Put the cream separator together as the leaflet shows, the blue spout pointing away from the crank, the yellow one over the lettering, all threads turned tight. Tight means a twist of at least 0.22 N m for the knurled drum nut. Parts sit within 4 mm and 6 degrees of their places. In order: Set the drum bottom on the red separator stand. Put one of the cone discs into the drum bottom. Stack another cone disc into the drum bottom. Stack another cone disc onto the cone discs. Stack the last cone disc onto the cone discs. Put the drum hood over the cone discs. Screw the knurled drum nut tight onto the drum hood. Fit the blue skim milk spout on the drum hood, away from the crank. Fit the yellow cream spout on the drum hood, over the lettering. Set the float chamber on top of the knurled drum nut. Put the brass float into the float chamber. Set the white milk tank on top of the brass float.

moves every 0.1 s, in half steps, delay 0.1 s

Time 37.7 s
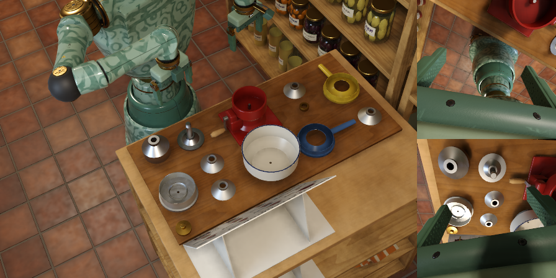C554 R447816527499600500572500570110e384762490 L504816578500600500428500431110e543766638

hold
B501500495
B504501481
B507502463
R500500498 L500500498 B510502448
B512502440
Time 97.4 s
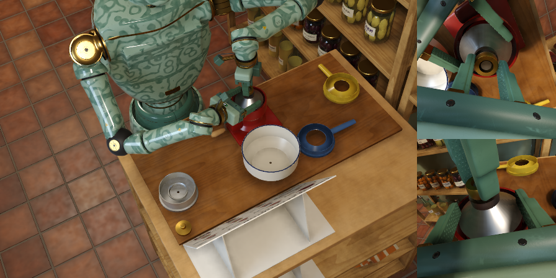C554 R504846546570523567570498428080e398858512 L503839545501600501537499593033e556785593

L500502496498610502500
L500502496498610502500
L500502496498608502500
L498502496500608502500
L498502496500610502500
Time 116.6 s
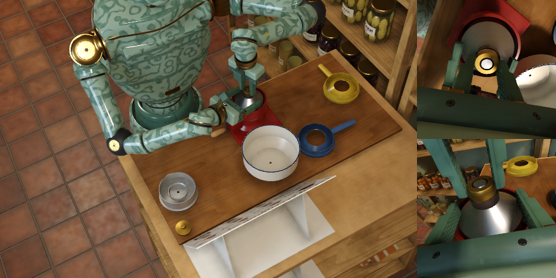C554 R504846546571522567569498428081e397859512 L503840544501600500574499433031e556801589

L502500498
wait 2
R498522500497498508507
R498520500
R500508500
R498502500 L500500498498502500514
R491496495
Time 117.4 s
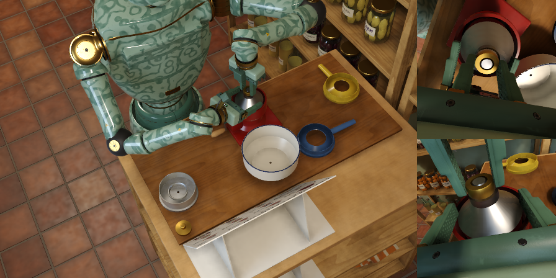C554 R505847546570524567569500428089e398858512 L504840544501600500573500432031e557801589

R484488486
R471480473 L498500500500500498500
R460478464
R458478460
R462480462502500500500 L500498502
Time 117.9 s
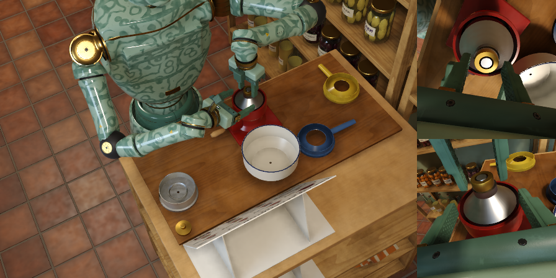C554 R497843540570526567570500428088e393856508 L504840544501600500573499432045e556801589

R466484463506510499500 L500486502
R465490457514526500500 L502472500500498500500
R455498438527550505500 L509458493500494500500
R443506422535568508500e396548547 L525456485500488500500
R437512418540576514500e401544555 L555476466500478500500
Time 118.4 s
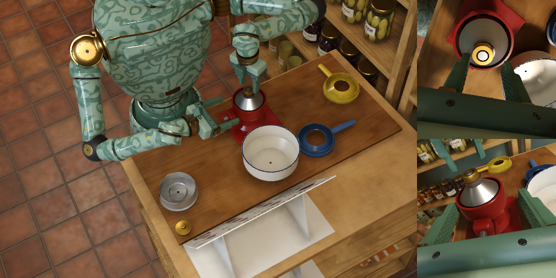C554 R486840525585519549547513413088e378859508 L505833543501600500575499434045e556797590

R439514420543578522500e423534553 L585504449500468500500
R443518422541578528500e452524541 L600530441500462500500
R444522426542574534460e478512522 L602546441500458500465
R444522432540568538460 L591558446498458500500
R445522440539560540460e499464456 L579566453498460498500
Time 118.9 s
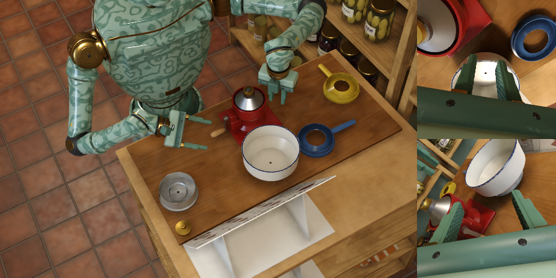C554 R470845504593535492474550418055e360867520 L529838528500600501592501462013e557800592

R441522442539558546472e482404403 L568580459498462498500
R435526439540558554500e484366385 L556598464498462498500
R426528433543556562500e495352398 L540598476500468498500
R421528438545550566500e505348417 L519582490500480500500
R413526437544544570500e514368442 L506550497498488500500
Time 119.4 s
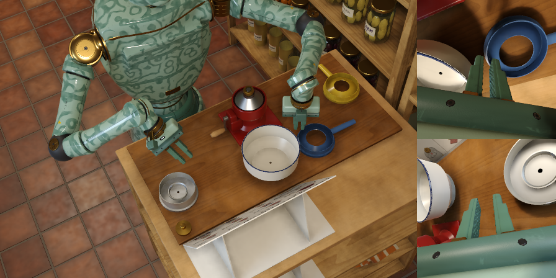C554 R450854486547585475412540473020e357833494 L544863519499600501600501495010e556816589

R407524438544536572500e528400463 L500522500
R420522448539526560500
R441520460529516543500
R465514476517508526500
L500498502
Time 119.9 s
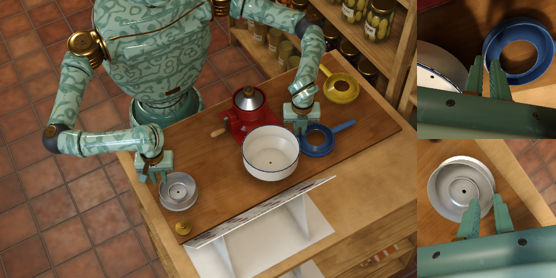C554 R432860473499600498400499501020e362817488 L544866519499600500600501497010e555818590

hold
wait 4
L498498502
hold
hold
L500502502
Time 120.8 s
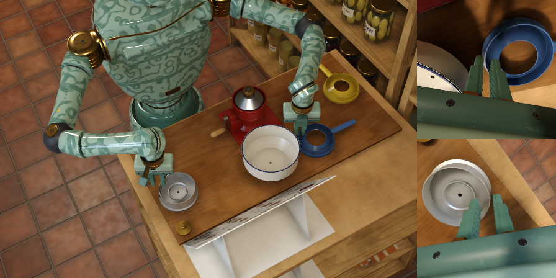C554 R432860473496600499400496501020e363816488 L544865519499600500600501497010e556817590

L500520504500500498500
L500540504500498498500
L500542502
L498532502
L498516502
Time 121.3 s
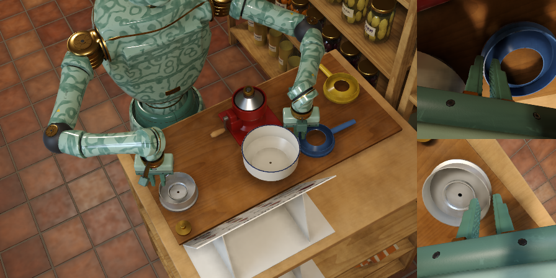C554 R432860473496600499400496501020e363816488 L544873520500600500600500498010e555821590

hold
L500500500
L500500500500500500489
hold
hold
hold
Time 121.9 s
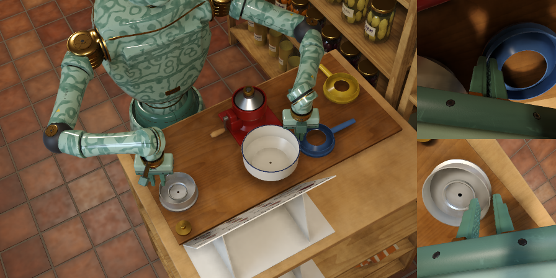C554 R432860473497600499400497501020e363816488 L544874520500600500600500498003e555822590

hold
hold
L500490502
L500474502
L500448500
L498422500
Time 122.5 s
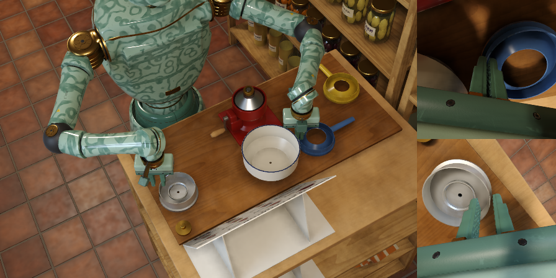C554 R432860473496600499400496501020e363816488 L544872520500600500600500498003e555821591

L498398502
L498382502
L488376505
L471382513500500500500
L441406528
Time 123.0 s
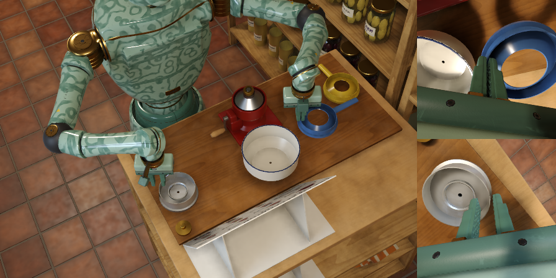C554 R432860473496600499400496501020e363816488 L542842520500600500600500498003e556802589

L414434539
L396458547
L387474550
L385482553
L385484553500498502500
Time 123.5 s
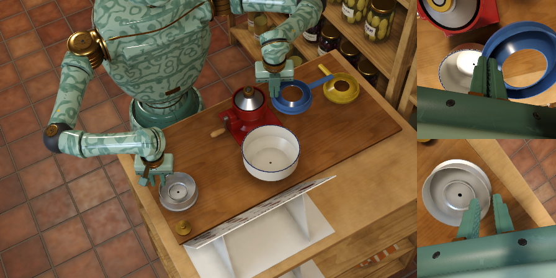C554 R432860473496600499400496501020e363816488 L520828531501600499600499498003e556792590

L385486553
L391494550
L418512539
L450524523
L477520513
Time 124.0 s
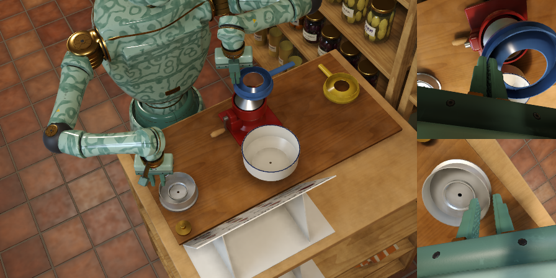C554 R432860473497600499400497501020e363816488 L493827543501600499600499499003e551784584

hold
hold
L498498500
L498502500
L500524500500504498500
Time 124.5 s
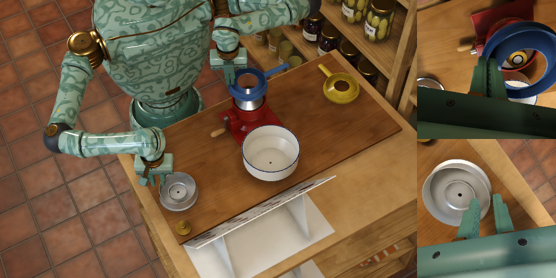C554 R432860473497600499400497501020e363816488 L490829545500600500600500499003e551785582

L502548502502508498500
L502560502502508498500
L500560502500506498500
L498546502500504498500
L498530502
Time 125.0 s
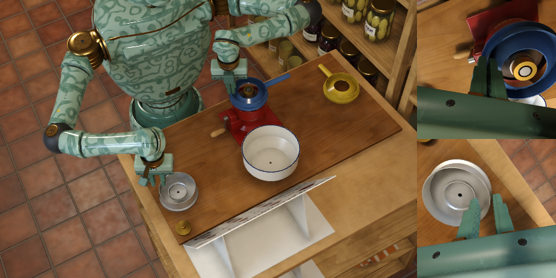C554 R432860473497600499400497501020e363816488 L490842545501600500600499494003e551794580

L500514502
hold
hold
hold
L500498500500500500510
L500498500500500500507
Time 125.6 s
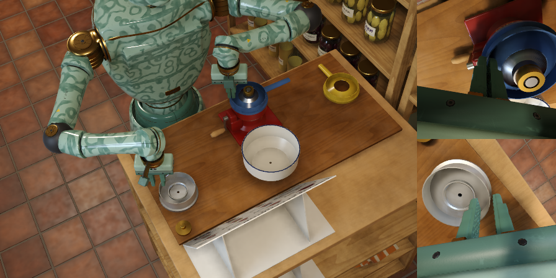C554 R432860473497600499400497501020e363816488 L490846545501600500600499493003e552797580

hold
hold
L498494502
L498482502
L502466502
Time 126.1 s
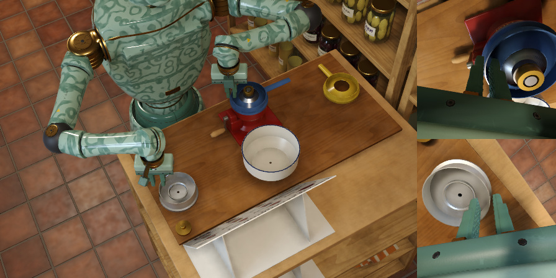C554 R432860473496600499400497501020e363816488 L490844545501600500600499493009e552796580

L504450502500496500500
L523436506500492500500
L554428514500488500500
L583444525500484500500
L606476531500482500500
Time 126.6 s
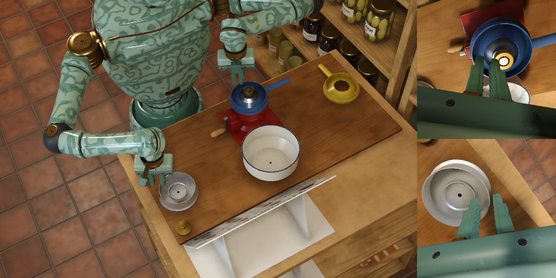C554 R432860473497600499400497501020e363816488 L498830547501600500600499500009e554787587

L618506534500480500500
L620526533500478500500
L618538534502478498504
L616544532502478498500
L614548532500478498500
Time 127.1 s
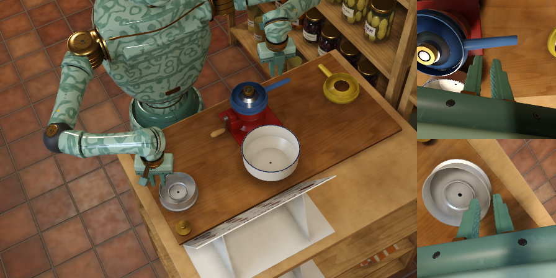C554 R432860473497600499400497501020e363816488 L530834555500600500598500520013e561794615

L614552532500478498500
L612556532500478498500
L610560532500478500500
L604566531500480498503
L598576528500482498500
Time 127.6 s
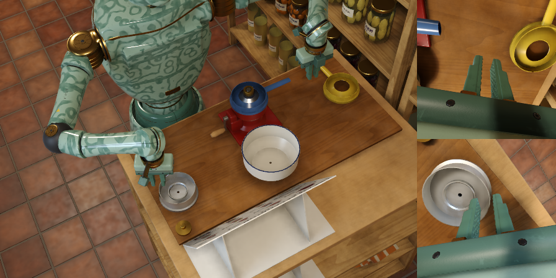C554 R432860473497600499400497501020e363816488 L562851564500600500591501541016e560804636

L577576522500486498494
L546568515500490498500
L521546508500494498500
L506522503
hold
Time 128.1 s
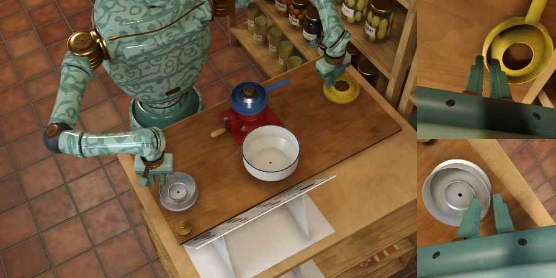C554 R432860473497600499400497501020e363816488 L574865567500600500587500549010e560806638

L500500500
hold
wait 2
L498522504
L497544508
L499544506
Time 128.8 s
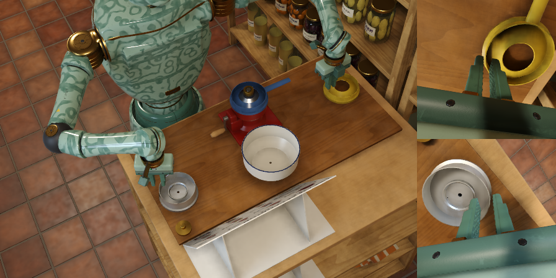C554 R432860473497600499400497501020e363816488 L574867567500600500587500548010e560807638

L500534502
L500518500
hold
hold
L498498502500500500489
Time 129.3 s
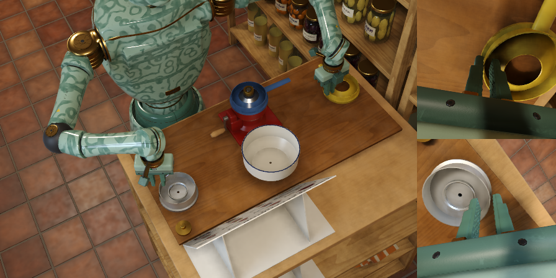C554 R432860473497600499400497501020e363816488 L574875568500600500587500549010e560808638

hold
hold
L500500500
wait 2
L498488500
L498472500
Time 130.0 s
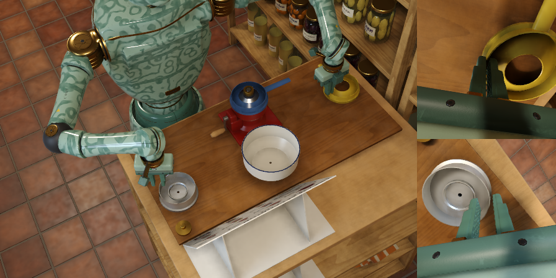C554 R432860473497600499400497501020e363816488 L574875568500600500587500549004e560808638

L498446500
L492420499
L479398492
L464386488e506476483
L446388480
